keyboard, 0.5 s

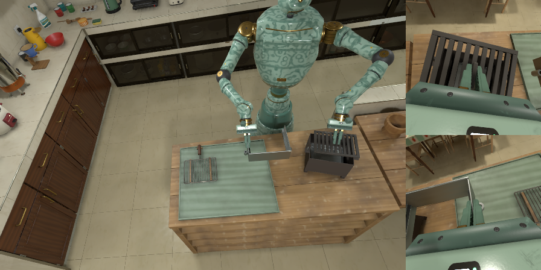R 86 1200 772, 0 67 -74, -100 1 0, 3. L 554 1190 747, -15 75 -64, -96 4 27, 10. Base. Camera 1443, -11 80 58, 99 14 0

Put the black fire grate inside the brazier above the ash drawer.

R> x3 L> f10 s3 k3 e1 x10
